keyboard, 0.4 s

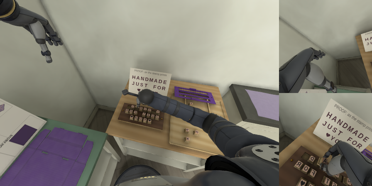R -6 582 394, -21 98 -5, 16 9 98, 5, tips 16 32 124, 17 59 126, 6 45 63, -10 42 56, -22 41 51. L -300 192 357, 0 100 0, 21 0 -98, 96, tips 15 12 123, 21 -106 124, 4 -106 125, -13 -107 122, -28 -104 102. Base. Camera 666, 0 77 64, 100 0 0

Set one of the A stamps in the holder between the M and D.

R> a6 f22 e3 j1 x5
